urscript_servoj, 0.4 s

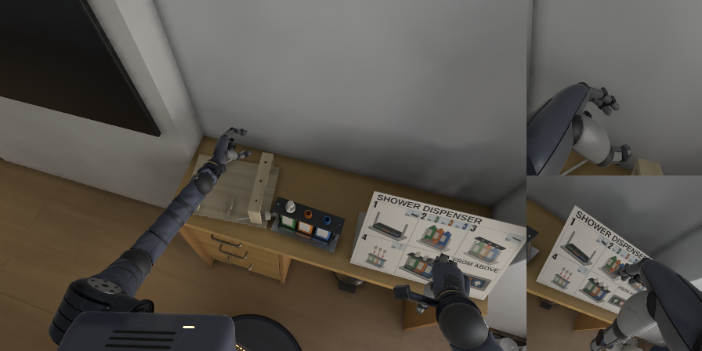R joints 81 92 -86 133 -121 60 -130, 430 -350 1143, 0 0 -100, 100 0 0, 96, tips 15 -12 123, 21 106 124, 4 106 125, -13 107 122, -28 104 102. L joints 17 23 -15 73 -27 -6 107, 696 276 990, 72 -51 -46, -68 -63 -37, 56, tips 15 -11 124, 24 -82 126, 6 -82 125, -10 -40 66, -21 -39 59. Torso joints 862. Base. Camera 157 -108 1995, 40 24 -89, 42 -90 -6
servoj([1.4118, 1.5975, -1.5082, 2.3225, -2.1162, 1.0394, -2.2640]) # right
rq_move(0) # right
set_thumb([0.015, -0.012, 0.123]) # right
set_index([0.021, 0.106, 0.124]) # right
set_middle([0.004, 0.106, 0.125]) # right
set_ring([-0.013, 0.107, 0.122]) # right
set_little([-0.028, 0.104, 0.102]) # right
servoj([0.2897, 0.3952, -0.2642, 1.2797, -0.4651, -0.1116, 1.8746]) # left
rq_move(107) # left
set_thumb([0.015, -0.011, 0.124]) # left
set_index([0.024, -0.082, 0.126]) # left
set_middle([0.006, -0.082, 0.125]) # left
set_ring([-0.010, -0.040, 0.066]) # left
set_little([-0.021, -0.039, 0.059]) # left
set_torso([0.862])
set_base([0.000, 0.000, 0.0000])

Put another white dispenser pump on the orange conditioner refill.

servoj([0.1720, 0.4099, -0.1614, 1.3029, -0.2516, -0.4086, 1.8383]) # left
rq_move(108) # left
set_ring([-0.010, -0.040, 0.065]) # left
set_little([-0.022, -0.039, 0.059]) # left
set_base([0.000, 0.000, -0.0002])
